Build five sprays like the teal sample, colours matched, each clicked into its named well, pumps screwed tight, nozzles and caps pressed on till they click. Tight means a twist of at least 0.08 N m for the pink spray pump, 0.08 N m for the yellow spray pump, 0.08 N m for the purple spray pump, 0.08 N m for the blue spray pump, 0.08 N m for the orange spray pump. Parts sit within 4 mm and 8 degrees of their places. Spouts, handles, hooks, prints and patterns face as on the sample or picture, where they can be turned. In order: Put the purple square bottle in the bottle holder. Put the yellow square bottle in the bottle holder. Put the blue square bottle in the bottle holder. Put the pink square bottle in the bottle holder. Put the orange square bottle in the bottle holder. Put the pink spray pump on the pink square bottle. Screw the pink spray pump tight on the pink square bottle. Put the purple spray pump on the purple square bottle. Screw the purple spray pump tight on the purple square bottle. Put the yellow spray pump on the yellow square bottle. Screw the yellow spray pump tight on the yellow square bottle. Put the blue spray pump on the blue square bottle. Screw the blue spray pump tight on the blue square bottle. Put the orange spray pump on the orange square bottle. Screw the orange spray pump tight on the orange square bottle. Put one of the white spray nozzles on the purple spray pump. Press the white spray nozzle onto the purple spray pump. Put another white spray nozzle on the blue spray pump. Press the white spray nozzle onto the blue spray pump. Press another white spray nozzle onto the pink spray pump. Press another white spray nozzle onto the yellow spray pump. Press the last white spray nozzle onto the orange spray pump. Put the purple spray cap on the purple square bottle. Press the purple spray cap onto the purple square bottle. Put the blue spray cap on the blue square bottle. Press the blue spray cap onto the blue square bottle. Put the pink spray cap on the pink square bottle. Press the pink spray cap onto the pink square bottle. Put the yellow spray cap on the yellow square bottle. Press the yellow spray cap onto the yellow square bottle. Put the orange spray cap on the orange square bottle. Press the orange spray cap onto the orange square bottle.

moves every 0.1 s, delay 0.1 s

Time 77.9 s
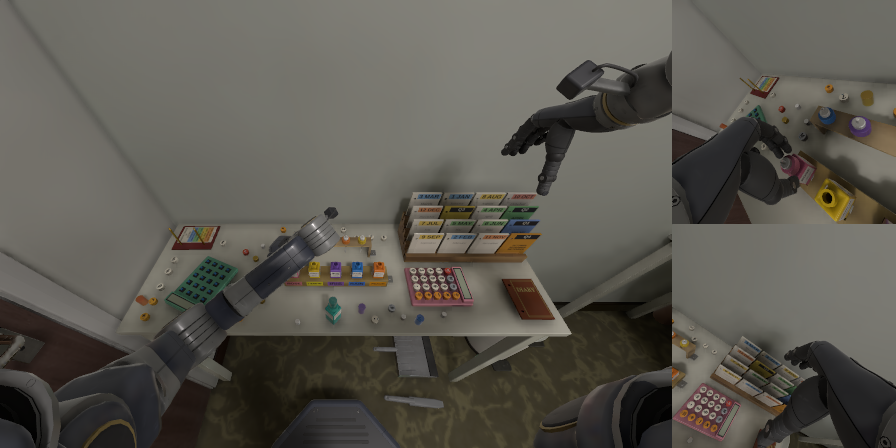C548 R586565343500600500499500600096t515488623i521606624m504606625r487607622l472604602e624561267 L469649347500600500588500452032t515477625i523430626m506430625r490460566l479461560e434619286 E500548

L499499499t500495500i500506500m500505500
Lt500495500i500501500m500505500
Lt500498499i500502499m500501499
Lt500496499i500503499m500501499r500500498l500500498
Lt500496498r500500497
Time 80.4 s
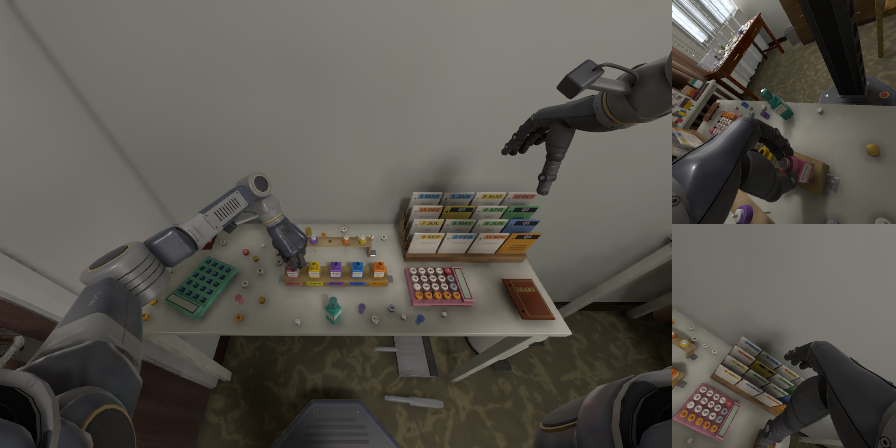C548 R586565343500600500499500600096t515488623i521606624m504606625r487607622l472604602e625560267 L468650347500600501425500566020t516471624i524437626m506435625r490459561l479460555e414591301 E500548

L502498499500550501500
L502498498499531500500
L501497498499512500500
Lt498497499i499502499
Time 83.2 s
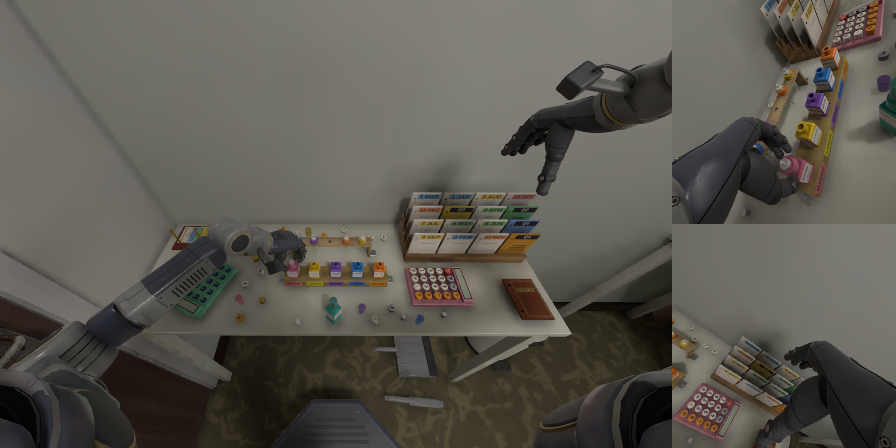C548 R586565343500600500499500600096t515488623i521606624m504606625r487607622l472604602e625561267 L469650347500600500430500428032t516476624i523429626m506430625r490460566l478461559e397606272 E500548

L499500500500450500500
L499500500500449500500e535524508
L499500500500448501500
L498500500500448501500e540509525
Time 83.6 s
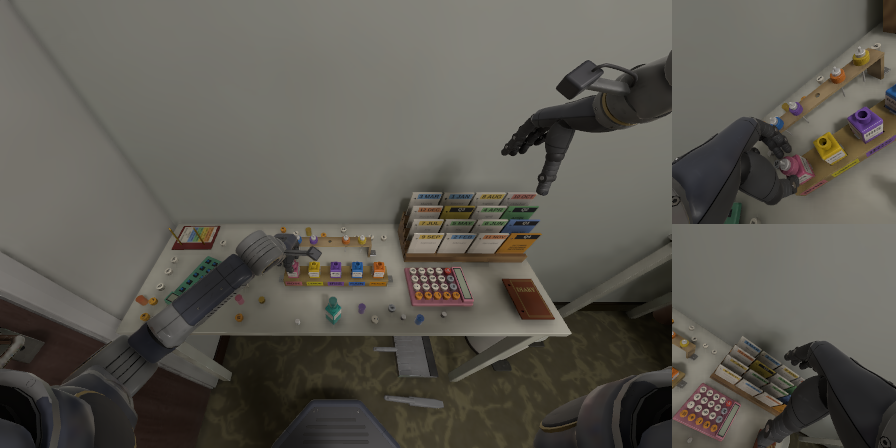C548 R586565344500600500499500600096t515488623i521606624m504606625r487607622l472604602e625560267 L469649347501600500507500400032t516476624i523429626m506430625r490460566l478461559e409617271 E500548

L498501499499448501500
L499501498499447501500e541497532
L500501497499457501500
L500499498499478501500
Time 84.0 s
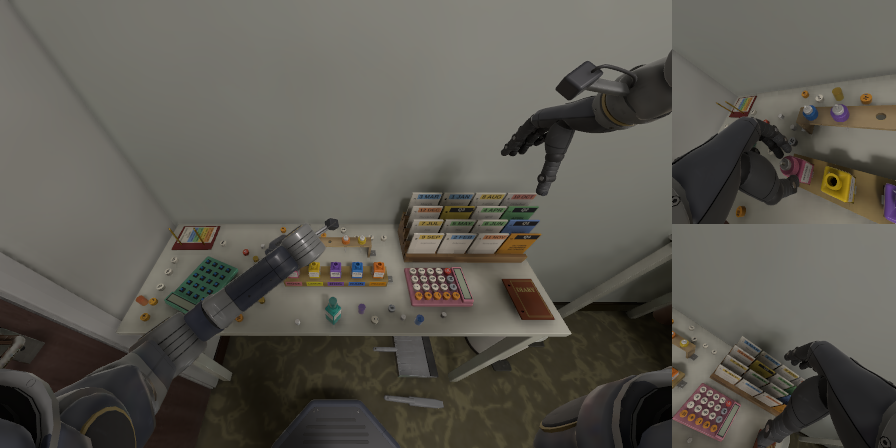C548 R586565343500600500499500600096t515488623i521606624m504606625r487607622l472604602e624561267 L468650347501600500569499427032t515476624i523429626m506430625r490460566l478461559e426620281 E500548

hold
hold
hold
hold
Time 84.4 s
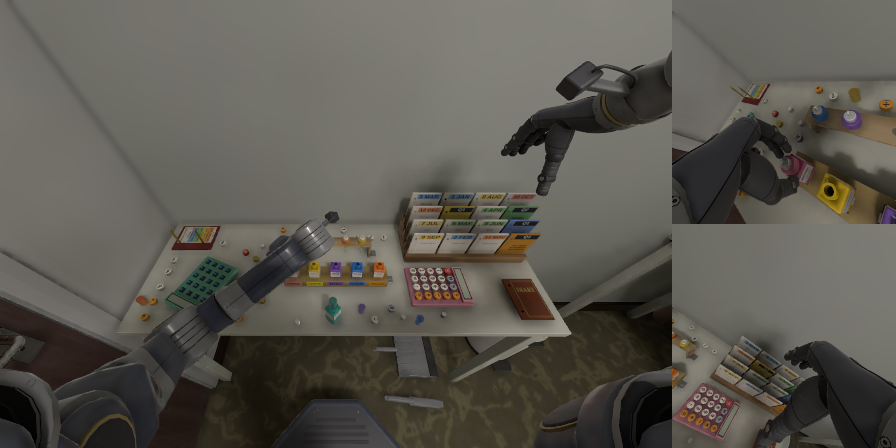C548 R586565343500600500499500600096t515488623i521606624m504606625r487607622l472604602e624561267 L469650347500600500581500442032t515476624i523429626m506430625r490460566l478461559e430619285 E500548

L499501500
L498501500
hold
hold
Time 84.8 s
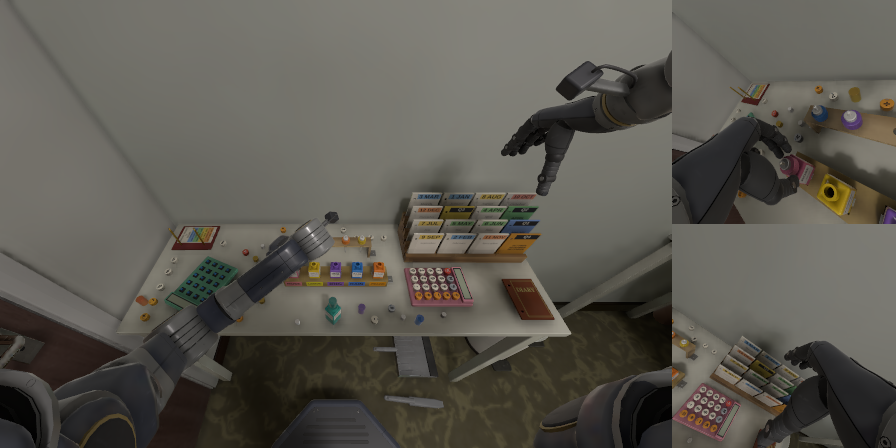C548 R586566343500600500499500600096t515488623i521606624m504606625r487607622l472604602e624561267 L468650347500600500581500442032t516476624i523429626m506430625r490460566l478461559e430619285 E500548

Lt499497500i500504500m500503500
Lt499496500i500506500m500505500
Lt500496500m500505500
Lt500496500i500506500m500505500
Lt500499500i500506500m500505500
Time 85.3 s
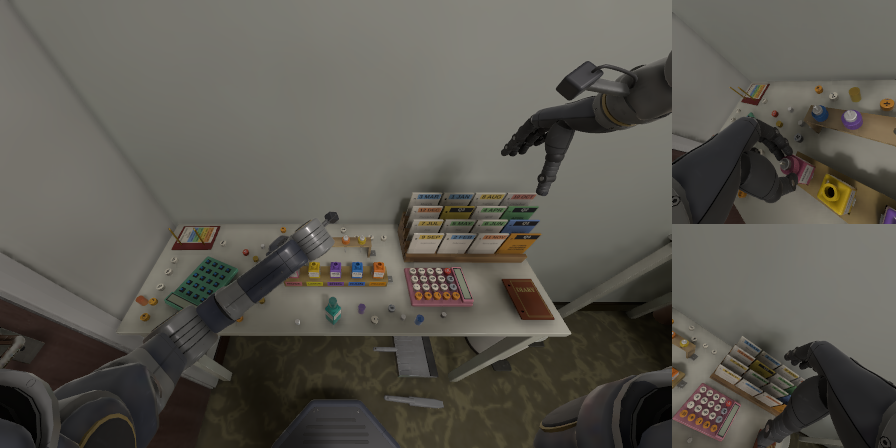C548 R586565343500600500499500600096t515488623i521606624m504606625r487607622l472604602e624561267 L468650347500600500581500442023t515473624i523435626m506435625r490460566l478461559e430619285 E500548

Lt500501500i500506500m500505500
Lt501495499i500503499m500502499
Lt501488497i499504498m500503498r500500498l501500498
L500500498500502500500t502481495i499506497m499506497r500500497
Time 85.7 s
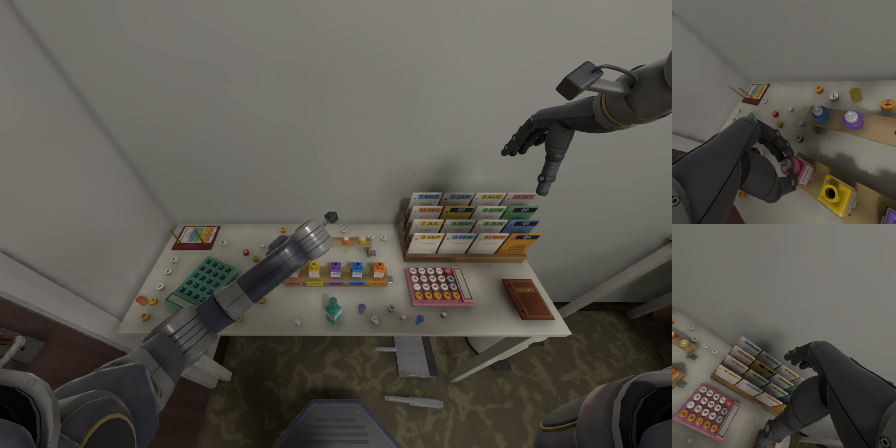C548 R586565343500600500499500600096t515488623i521606624m504606625r487607622l472604602e625561267 L468650347500600500581500442021t515473624i524438626m507437626r490460566l478461559e430619285 E500548

L500500499500519500500t502483495i499507497l501499497
L499500499500538500500i499509497m499508497r500500497e470504480
L498499499501547500500t501485496m500508497r500500497l501500498
L498499499501549500500l500500498e463498473
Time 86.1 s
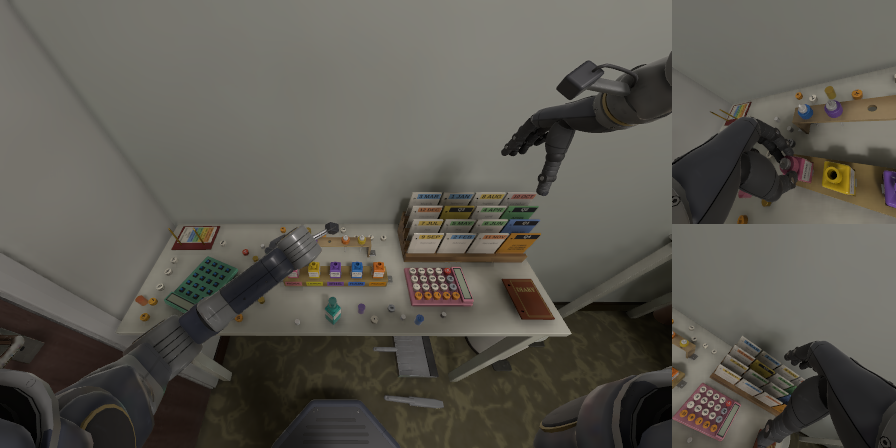C548 R586565343500600500499500600096t515488623i521606624m504606625r487607622l472604602e624560267 L468650347500600499554500416018t516470624i524438625m505437625r490460562l479460556e424620280 E500548

L499499499500549500500r500500497l500500498
L500499499500549499500e464485483
L500499499500549499500t499485495r500499497l500499498
L499499499500549499500
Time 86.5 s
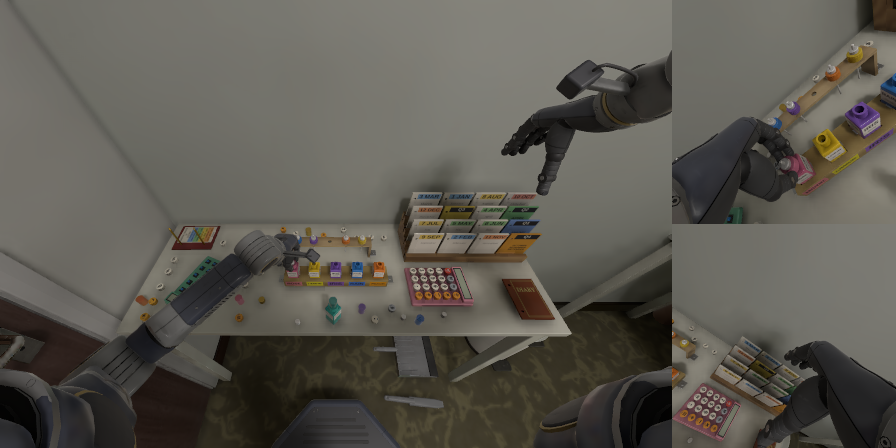C548 R586565343500600500499500600096t515488623i521606624m504606625r487607622l472604602e625561267 L469650347500600500482500402018t516471624i524438625m506437625r490460559l479460554e408617270 E500548

L499499499500548499500
L499499499500546500500i498508498r499499498l500499498
L499499499500545500500
L500499500500544499500
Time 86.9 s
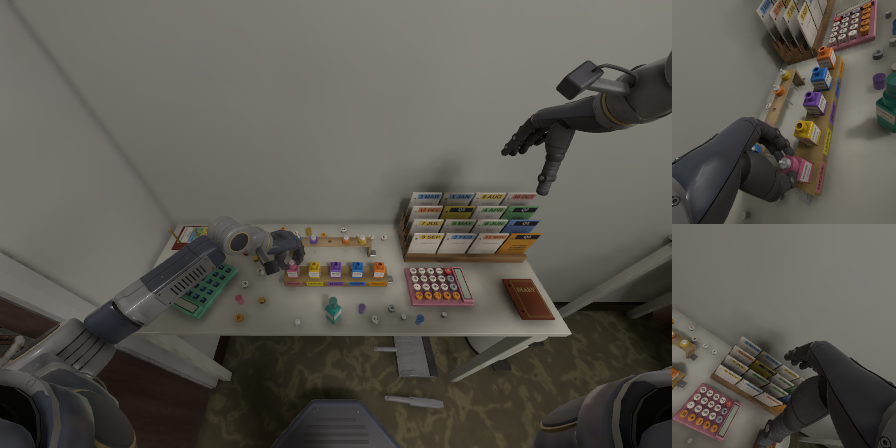C548 R586565343500600500499500600096t515488623i521606624m504606625r487607622l472604602e625561267 L468650347499600500422499437018t515470624i524437625m506437625r490459557l478459552e396605273 E500548

L500499500500546499500t500485496i498509497r500498499
L499499499500548500500
L500499499500549500500
L500499499500550500500e529481541
